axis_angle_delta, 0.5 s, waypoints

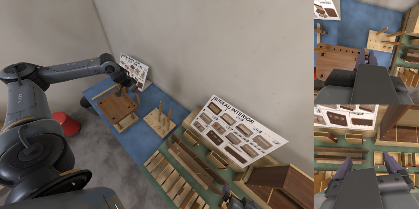R 410 -248 386, 60 -3 -80, 19 -97 17, 94. L 448 505 409, 37 0 -93, 0 -100 0, 14. Base. Head 46 57. Camera 209 50 997, 38 39 -84, 72 -69 0

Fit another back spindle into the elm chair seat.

right position: 0.0 0.0 0.0; rotation: -0.83 0.12 -0.54 0.1
left position: -2.7 13.7 0.6; rotation: 0.41 -0.87 0.27 0.1; gripper: 0.0
base: 0.0 0.0 0.0
head: 0.1 0.0
